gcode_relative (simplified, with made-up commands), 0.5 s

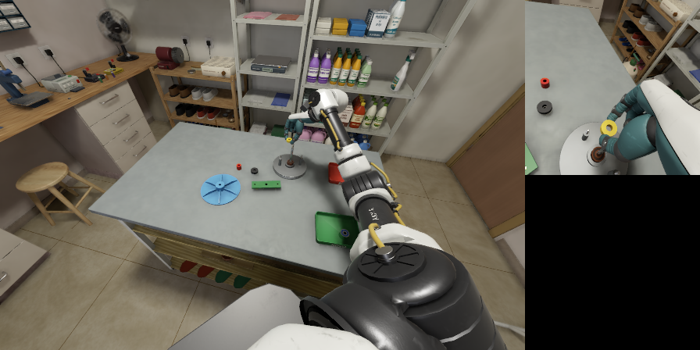R 546 -498 1002, 0 29 -96, 100 -1 0, 9, tips 15 29 124, 16 63 125, 7 44 66, -10 41 59, -22 41 53. Base. Head -33 45. Camera 73 -51 1460, 57 -38 -73, -54 -84 1

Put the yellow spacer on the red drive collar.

G91 G1 X54.8 Y95.3 Z-18.2 A0.0 B0.0 C0.0 S0.0
M100 (index) -0.5 -1.0 0.1
